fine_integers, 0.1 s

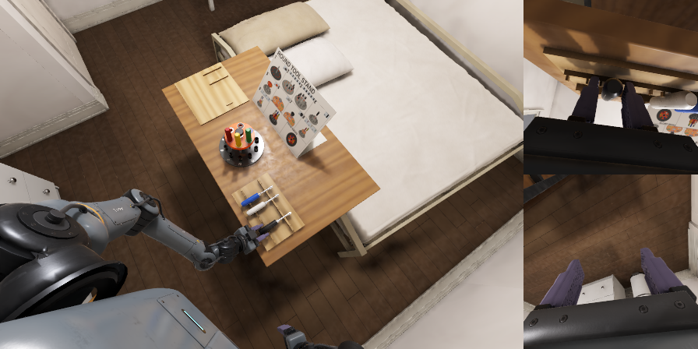R 63 -174 171, -20 15 -97, -60 -80 0, 80. L 303 107 34, 72 -26 -65, 34 94 -1, 34. Base. Camera 204 34 1013, 29 22 -93, 61 -79 0
6299,-17379,17115,-28862,9536,3640,8000,30259,10679,3377,3864,22491,-1859,3365,0,0,0

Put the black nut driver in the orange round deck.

6309,-17328,17113,-28853,9533,3643,8000,30217,10766,3435,3896,22479,-1831,0,31,14,0
